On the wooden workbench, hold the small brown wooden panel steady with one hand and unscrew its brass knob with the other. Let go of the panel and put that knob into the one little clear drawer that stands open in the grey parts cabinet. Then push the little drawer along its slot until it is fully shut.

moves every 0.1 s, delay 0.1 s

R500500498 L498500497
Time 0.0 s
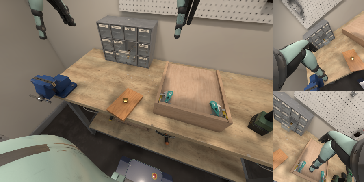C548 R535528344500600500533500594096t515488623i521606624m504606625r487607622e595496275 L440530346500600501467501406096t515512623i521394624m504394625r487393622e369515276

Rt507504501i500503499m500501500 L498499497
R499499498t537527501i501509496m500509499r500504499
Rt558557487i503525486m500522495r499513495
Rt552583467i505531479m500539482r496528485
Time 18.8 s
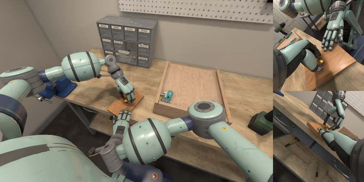C548 R483638308503597525512474596030t556604574i527644596m504654602r483645597e554575288 L486621345500600500429500571034t515478624i524429625m506429625r490460566e405564318

L499500499500551501500
L499499499500546501500
Rm501477519 L499500499500537501500e539495514
L498500499501524501500
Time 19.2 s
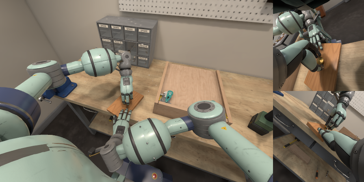C548 R483638308503597525512474596030t556604574i527644596m505653602r483645597e554575288 L486620345501600500494500600034t515478624i524429625m506429625r490460566e420562326

L498500499501511501500
L499500499
Rm500476520 L500500499500500500500
hold
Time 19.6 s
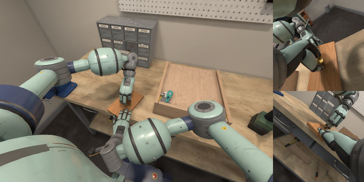C548 R483638309503597525512474596030t556604574i527644596m504653602r483645597e554575288 L486621345500600500516500599034t515478624i524429625m506429625r490460566e425561328

L499500499
Rm501477520 Lt500499500i500501500m500501500
L500500499500499500500t500495500i500505500m500504500
L500500498500498500500t500492500m500508500
L500500498500497500500t500491500i500505500m500504500
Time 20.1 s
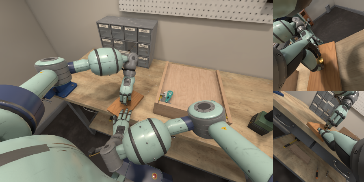C548 R483638308503597525512474596030t556604574i527644596m504654602r483645597e554575288 L486621345500600500515500599030t515476624i524431625m506431625r490460566e425561328

Rm500477519 L500500499500496500500t500502500i500505500m500504500
L499500498500494500500i500505500m500503500
L499500498500489500500t500490498i499504499m500504499r500500499e503499501
L499500499500478499500t502478494i499507497m500507497r500500497
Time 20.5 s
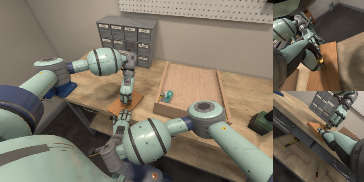C548 R483638308503597526512474596030t556604574i527644596m504653602r483645597e554575288 L486621344500600500507500600027t515478624i524436626m506436625r490460566e424561327

L500499500501467499500t502476494i499505498
L500499499500456500500i499508498m500508497r500500497
L500499498500448500500t503476493i498510497m499510496r500500497
L500499498500444499500t503474492i498511497m499511496e464500482
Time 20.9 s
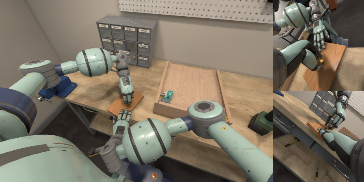C548 R483638308503597526512474596030t556604574i527644596m504653602r483645597e554575288 L487621345499600500456499590023t514474624i524435625m506436625r490460562e415561324

Rm501477519 L500499498501444499500t504471490i498512496m499512495r500500497
L500499498500448499500m500511495r500499497
L501499498500453499500
L501499499500457499500r500499498
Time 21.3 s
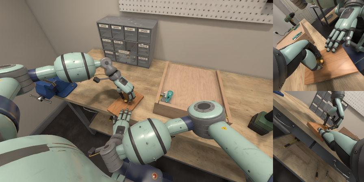C548 R483638308503597526512474596030t556604574i527644596m504653602r483645597e554575288 L487621345500600500406499534023t514474624i523436625m506437625r490459559e397559314

L501498499500461499500
L501498499501464500500t505472490r500499498
Rm501477518 L501499499501464500500e498512494
L500499500501463500500e501525492
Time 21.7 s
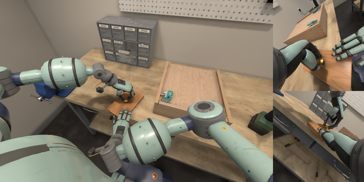C548 R483638308503597526512474596030t556604574i527644596m504653602r483645597e554575288 L487620345499600500402499479022t514474624i524436625m506437625r490458557e389557308

L500499500500463499500e506533492
L500499500501460499500e513541492
Rm501477519 L500499499501454500500t504473491r500499500e522550493
Rm501477519 L499499498501450500500
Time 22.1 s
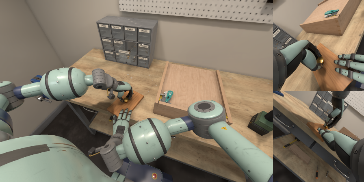C548 R483638309503597526512474596030t556604574i527644596m504653602r483645597e554575288 L486620346500600500428500430022t515473624i524435625m506437625r490458556e388568303

L499500498501455500500
L499500498501466500500
L500500498501481500500
hold
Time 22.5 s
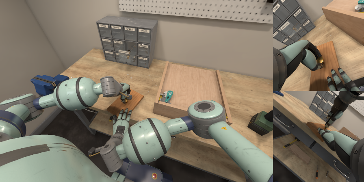C548 R483638309503597525512474596030t556604574i527644596m505653602r483645597e554575288 L486620345501600500477500403022t515473624i524435625m506436625r490457556e397583302

L500500498500499501500
hold
Rm501476520
L500500499t503482495i499509498m500508497
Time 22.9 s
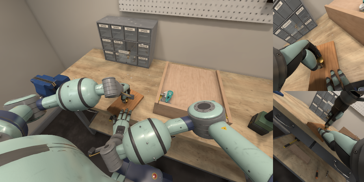C548 R483638308503597526512474596030t556604574i527644596m504653602r483645597e554575288 L486620345500600500480500402022t515473624i524435625m506436625r490457556e399584302

L499500499500501500500t501495499i500503499m500503499
Rm501477520 L499499500500502500500t500501500i500499500m500499500
L500500500500503500500
L500499500500506500500t500501500i500499500m500499500
Rm501477519 L499499500500516500500i500499500m500499500
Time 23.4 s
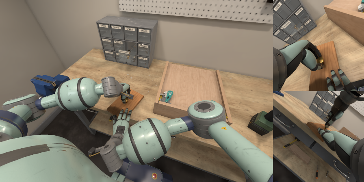C548 R483638309503597526512474596030t556604574i527644596m504654602r483645597e554575288 L486620345500600500477500403026t515475625i524433625m506435625r490457556e399583302

Rm501478519 L499499500500528500500t500503500i500497500m500497500
L500499501500539500500t500505500i500495500m500494500r500501503
L500499501500545500500t500503500i500497500m500495500r500501505e486471506
L500499500500543500500t500501500m500497500r500501505e493467513
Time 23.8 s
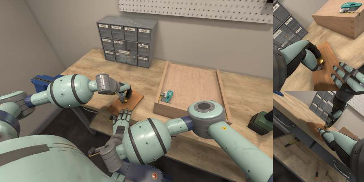C548 R483638309503597526512474596030t556604574i527644596m505654602r483645597e554575288 L486620345500600500443500418032t515477625i524430625m506431625r490457557e392576301

Rm501478518 L500499500500539499500t500499500r500501505e499469516
L500499499499537499500r500501505
L500499499499537500500r500501504e512491516
Rm500478518 L501500498499537500500
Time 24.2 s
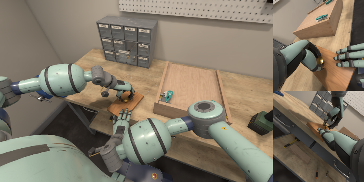C548 R483638308503597526512474596030t556604574i527644596m505653602r483645597e554575288 L486620346500600500407500463035t515478625i524429625m506429625r490459563e387563305

L501500498500538500500
L500500497500540500500
L500499498500543500500
Rm501478519 L500500498499547500500
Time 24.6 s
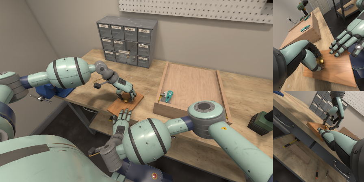C548 R483638309503597525512474596030t556604574i527644596m504653602r483645597e554575288 L487620345499600501402499517034t515478625i524429625m506429625r490459565e393563310

L500500498499550500500e546508528
L499500499500551500500
L499499499500551500500
L499500498500551501500
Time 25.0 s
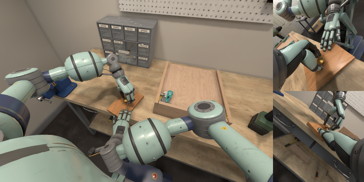C548 R483638308503597525512474596030t556604574i527644596m504654602r483645597e554575288 L486620345500600500436500577035t515478625i524429625m506429625r490459565e407565319

L499500499500550501500e550497520
L499500499500542501500
L499500499501532501500e533488514
L498501499501518501500
